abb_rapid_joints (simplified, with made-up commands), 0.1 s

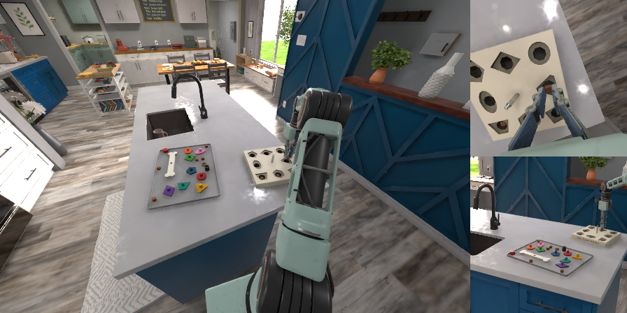R joints 35 49 4 66 -3 65 -28, 554 -345 79, 0 0 -100, -7 -100 0, 16. Torso joints 405. Base. Head -16 41. Camera 1 112 630, 73 -20 -65, -27 -96 0
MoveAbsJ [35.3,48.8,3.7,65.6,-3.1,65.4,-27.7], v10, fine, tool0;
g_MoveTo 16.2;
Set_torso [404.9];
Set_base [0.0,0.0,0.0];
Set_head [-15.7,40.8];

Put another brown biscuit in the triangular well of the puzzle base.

MoveAbsJ [35.1,49.9,3.4,65.6,-3.1,64.7,-27.1], v100, fine, tool0;
g_MoveTo 14.3;
Set_base [0.0,-0.1,0.0];
